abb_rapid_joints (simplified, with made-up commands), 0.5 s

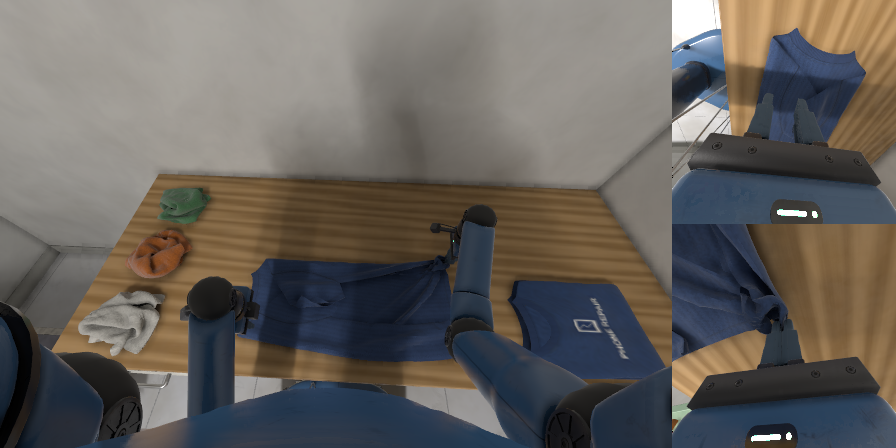R joints 16 21 78 0 -98 83, 545 -348 859, 0 0 -100, 99 -16 0, 3. L joints 4 -23 145 0 -113 -94, 298 230 965, 15 0 -99, 99 0 15, 32. Torso joints 735. Base. Head 3 54. Camera 103 4 1651, 58 3 -81, 5 -100 0
T_ROB_R: MoveAbsJ [16.0,20.8,77.7,0.2,-98.3,83.2], v10, fine, tool0;
T_ROB_R: g_MoveTo 3.4;
T_ROB_L: MoveAbsJ [4.3,-22.6,144.6,0.5,-113.3,-94.1], v10, fine, tool0;
T_ROB_L: g_MoveTo 31.6;
Set_torso [734.7];
Set_base [0.0,0.0,0.0];
Set_head [2.9,54.4];

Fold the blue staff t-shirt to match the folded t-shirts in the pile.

T_ROB_R: MoveAbsJ [15.9,21.4,76.6,0.2,-97.8,84.5], v10, fine, tool0;
T_ROB_R: g_MoveTo 3.2;
T_ROB_L: MoveAbsJ [3.4,-22.3,144.3,0.6,-113.4,-93.0], v10, fine, tool0;
Set_base [0.1,0.0,0.0];
Set_head [2.8,54.4];
